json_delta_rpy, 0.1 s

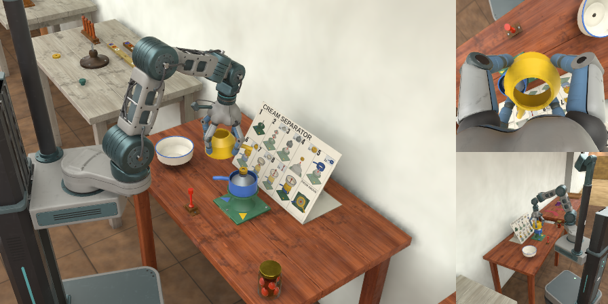R 495 74 220, -12 1 -99, 78 62 -9, 97, tips 0 -57 157, 58 0 157, 0 59 157, -59 0 157. Base. Camera 197 -1358 1216, 18 80 -58, 98 -22 0

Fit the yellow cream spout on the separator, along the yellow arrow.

{"arm": {"position": {"x": 5.2, "y": -7.3, "z": 3.8}, "rotation": {"roll": 0.0, "pitch": 0.0, "yaw": -7.5}, "grip": 0.51}}
